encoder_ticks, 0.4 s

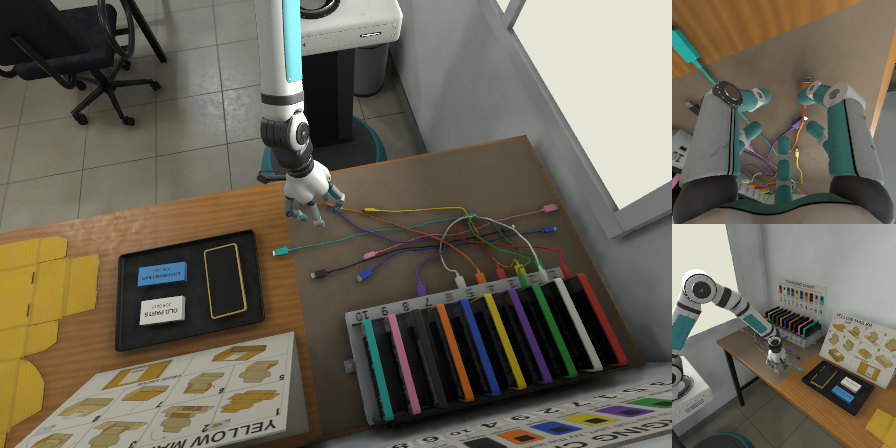R joints 15 30 115 23 28 -142, 569 -86 854, 19 14 -97, -30 95 8, 61, tips 0 -39 147, 37 -12 146, 23 31 147, -23 31 147, -37 -11 146. Torso joints 654. Base. Camera 929 -98 1599, -38 6 -92, 20 98 -2
2217,2390,3355,2313,2368,432,61,0,-39,147,37,-12,146,23,31,147,-23,31,147,-37,-11,146,654,0,0,2048

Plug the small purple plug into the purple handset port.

2215,2399,3354,2319,2359,428,62,0,-39,147,37,-12,147,23,32,147,-24,32,147,-38,-11,147,654,0,0,2048
